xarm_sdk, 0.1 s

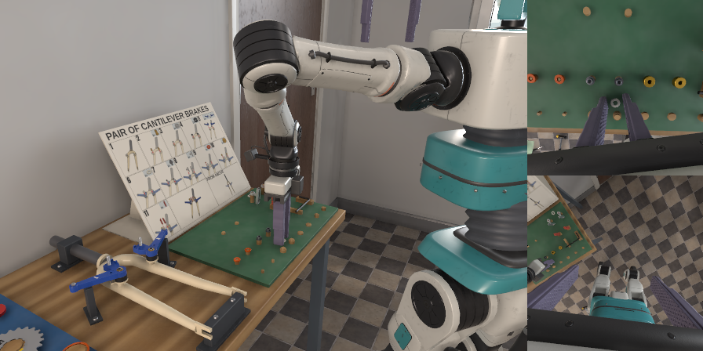R 366 73 470, 0 0 -100, 0 -100 0, 128. L 219 421 22, 0 0 -100, 77 -64 0, 27. Base. Camera -550 754 513, 87 -32 -37, -34 -94 1
right.set_servo_cartesian([365.5, 72.7, 469.5, -180.0, 0.0, 0.0])
right.set_gripper_position(850)
left.set_servo_cartesian([219.0, 421.4, 21.9, 179.8, 0.0, 50.3])
left.set_gripper_position(181)
base.move(0.0, 0.0, 0.0)

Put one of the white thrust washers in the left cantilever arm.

left.set_servo_cartesian([218.4, 421.2, 20.2, 179.8, 0.0, 50.3])
